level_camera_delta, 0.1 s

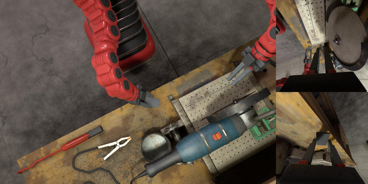R 59 1096 154, 56 82 -11, 20 0 98, 39. L 347 865 198, -35 82 -45, 44 -27 -85, 12. Camera 1111, 0 98 18, 100 0 0

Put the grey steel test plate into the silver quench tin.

R501470494497503500491 L500500500
